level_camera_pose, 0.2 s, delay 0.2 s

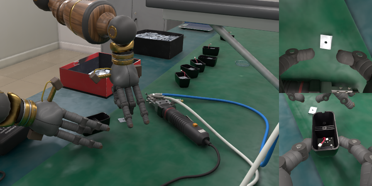R -129 395 724, 71 44 55, 61 0 -80, 34, tips 0 -27 144, 23 78 145, 0 25 147, -23 78 145. L -34 416 841, 2 100 -1, -42 2 91, 30, tips 0 25 129, 23 -102 130, 0 -23 131, -23 -103 129. Camera 447, 1 39 92, 100 -3 0
R468599431571544555561500420034t500500500i500500500m500500500r500500500 L491604460502600499458502591030t500500500i500500500m500500500r500500500

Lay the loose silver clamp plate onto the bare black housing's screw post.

R468601431571544555561500421019t500512497m500481494 L492606460502600499458502591030i500499500
